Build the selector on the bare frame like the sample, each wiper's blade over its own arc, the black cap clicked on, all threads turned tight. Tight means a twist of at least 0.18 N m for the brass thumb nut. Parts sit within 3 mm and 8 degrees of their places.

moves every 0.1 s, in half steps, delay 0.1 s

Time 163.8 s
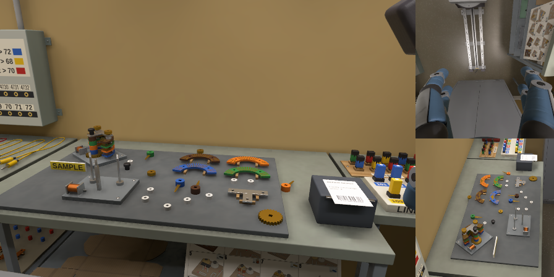C518 R545524283501600500517500599126t518426647i518574647m482574647r482426647e470406269

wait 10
B500500502
B502500508
B504500516
B505500523
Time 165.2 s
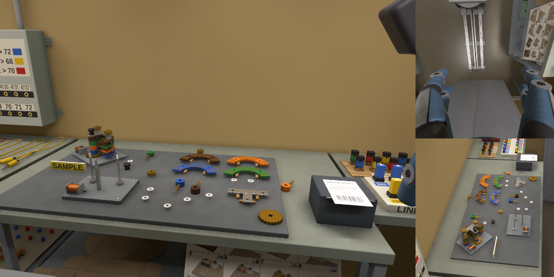C518 R546524287501600500515500599126t518426647i518574647m482574647r482426647e471406271

B507500531
B509500538
B511499545
B512499552
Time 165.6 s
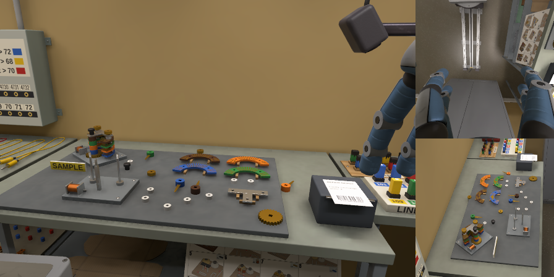C518 R546524305501600500504500600126t518426647i518574647m482574647r482426647e474406281

B514499558
B516497563
B517496568
B518495572
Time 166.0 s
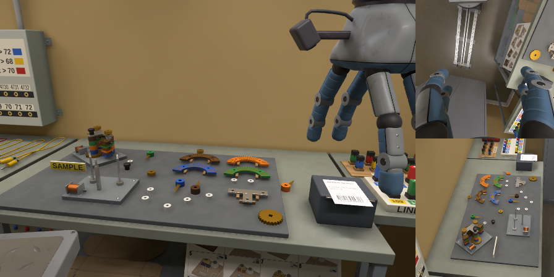C518 R544524331501600500487500599126t518426647i518574647m482574647r482426647e476406294

B519494576
B520493579
B521491581
B520489582
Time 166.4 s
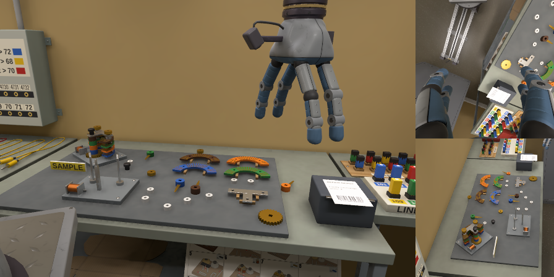C518 R532524370501600500462500592126t518426647i518574647m482574647r482426647e476406318

B520487583
B519487583
B518486582
B516485581
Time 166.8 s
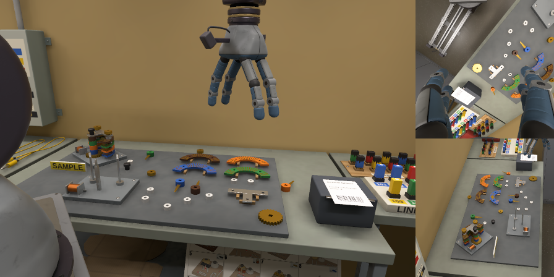C518 R516524397501600500442500582126t518426647i518574647m482574647r482426647e473406332

B515485578
B513485575
B511485572
B510485568
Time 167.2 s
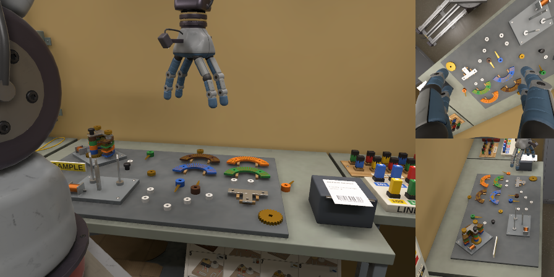C518 R491524418501600501425500566126t518426647i518574647m482574647r482426647e465406346

B508486562
B507488557
B505489551
B503490544
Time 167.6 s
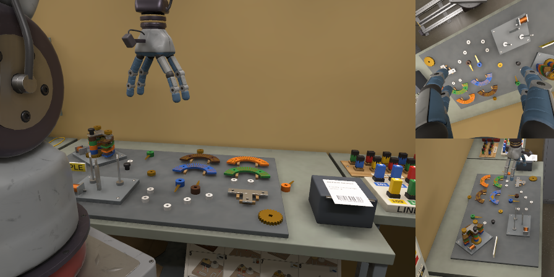C518 R468524430500600501414500551126t518426647i518574647m482574647r482426647e455406354

B503492537
B503494530
B502495523
B501496515
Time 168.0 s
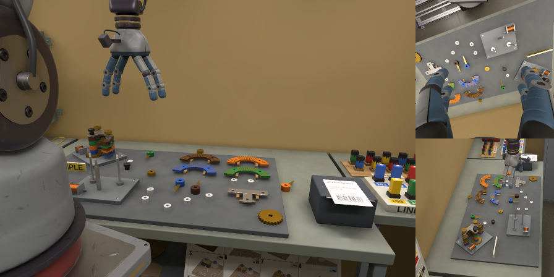C518 R452524434500600501409500541126t518426647i518574647m482574647r482426647e447406357

B500498507
hold
hold
hold
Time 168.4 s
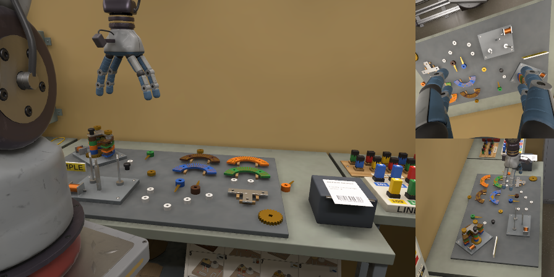C518 R451524434500600501408500540126t518426647i518574647m482574647r482426647e446406357

hold
R529516486500506500500t500502500i500498500m500498500r500502500
R562532470500516500500t500506500i500494500m500494500r500506500
R587546458500536500500t500509500i500491500m500491500r500509500
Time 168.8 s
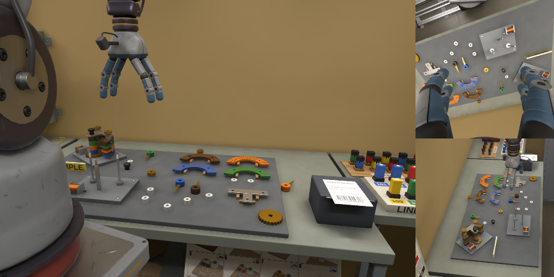C518 R455526432500600501410500543126t518428647i518572647m482572647r482428647e447406357

R600552452500554500500t500510500i500490500m500490500r500510500
R610556449500562500500t500509500i500490500m500490500r500510500
R609556447500566500500t500507500i500490500m500490500r500510500
R609556447499566498500t500505500i500490500m500490500r500510500
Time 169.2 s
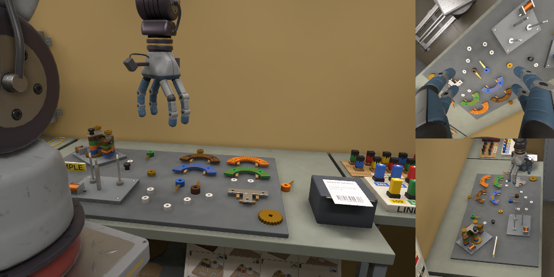C518 R477538421499600501434499575103t518440647i518559647m482559647r482441647e456407358

R609556447499566498500t500505500i500489500m500489500r500511500
R608556450499566498500t500506499i500489499m500489499r500511499
R608558450499564498500t500508500i500489495m500489495r500511495
R608558450499564498500t500508500i500489491m500489491r500511491
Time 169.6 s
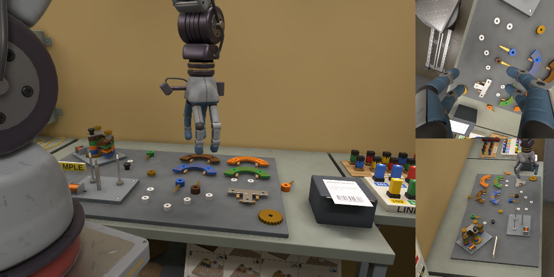C518 R501550410499600501478499598082t518448647i518546646m482546646r482454646e470411362

R609556447499566498500t500508498i500490487m500490487r500510487
R607556448499566498500t500508494i500496493m500496493r500504493
R604554450499562498500t500509491i500497494m500497494r500503494
R590552459499548498500t500509489
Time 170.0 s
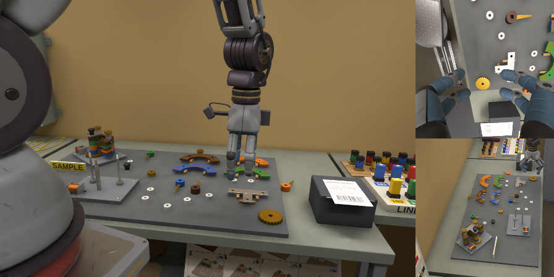C518 R527564397499600500533500594057t518461641i518534634m482534634r482466634e492421363

R572548468499532498500t500504494i500498497m500498497
R544544479499516498500t500502496
R520538490t500502497
R506524498t500502502i500495499m500495499r500505498
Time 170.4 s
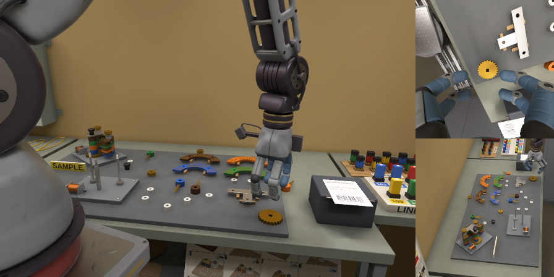C518 R538574392500600500547500588050t518466633i518532631m482532631r482467632e503428364

R503512498t500499501i500501500m500501500r500500499
Rt500501499i500499500m500499500r500501500
Rt500501496i500502500m500502500r500498500
hold
Rt500500499r500499500
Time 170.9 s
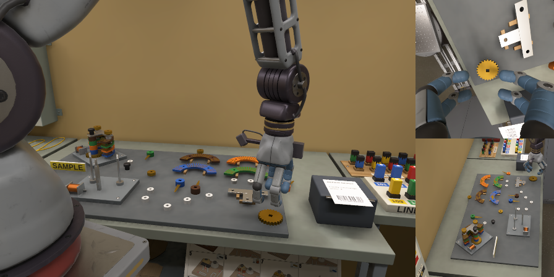C518 R538575392500600500547500589048t518468631i518532631m482532631r482468631e504430364

R499506503
R500540507
R500574512
R499570510
R498544504
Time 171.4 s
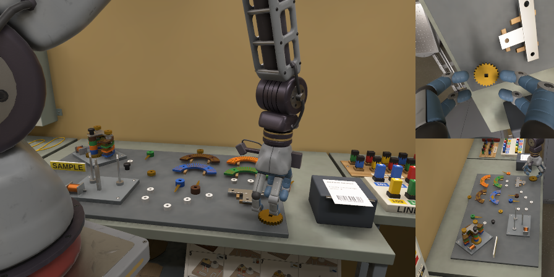C518 R538586393500600499546501589048t518467631i518532631m482532631r482468631e509438370

R501520502
hold
R500500500
Rt500502500i500499500m500499500r500501500
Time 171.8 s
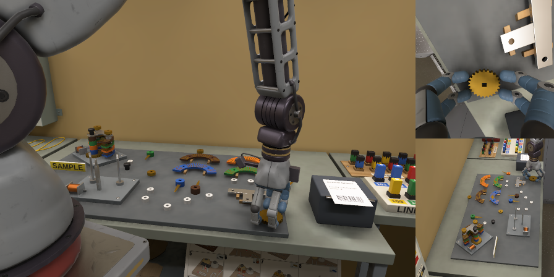C518 R538590394500600500546500589048t518467631i518532631m482532631r482468631e510440371

Rt500505500i500495500m500495500r500505500
Rt500508500i500492500m500492500r500508500
Rt500509500i500495500m500495500r500505500
Rt500505500i500495500m500495500r500501500
Rt500500499i500498499m500497499r500502499
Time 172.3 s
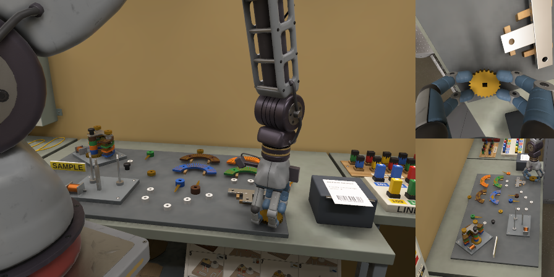C518 R538589394500600500546500589037t518474632i518527631m482528632r482473631e510440371

Rt500502497i500494497m500493497r500505498
Rt500504497i500491496m500490496r500509497
Rt500506497i500490496m500490496r500511496
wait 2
R500460500
R497424499
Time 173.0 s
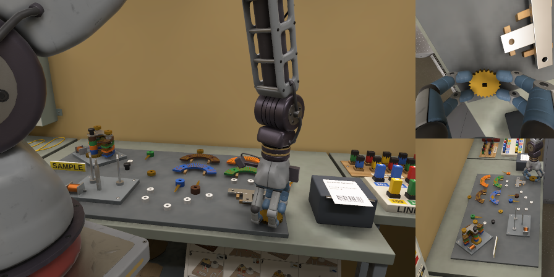C518 R538589394500600500546500589037t519473631i518526631m482527631r482472631e509438370

R481426503
R458454513500498500500
R429468519500496500500
R405474523500492500500
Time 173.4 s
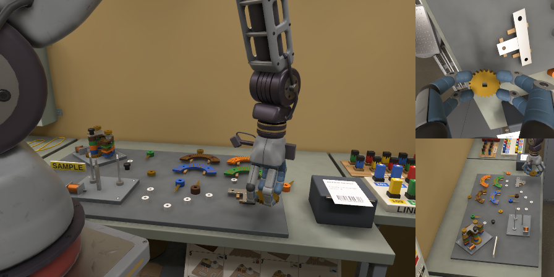C518 R534576395501600500546500589037t519473631i518526631m482527631r482472631e501429367

R390478528500490500500
R384476530499490503500
R380476532499488503500
R379476530500488500500
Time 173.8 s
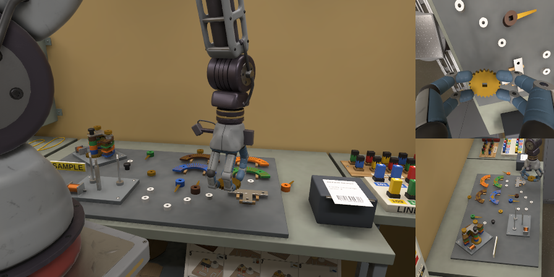C518 R511571401500600500540500592037t519473631i518526631m482527631r482472631e487422371

R379476530500488500500
R381476529501488502500
R380476532501490502500
R380476532499490503500
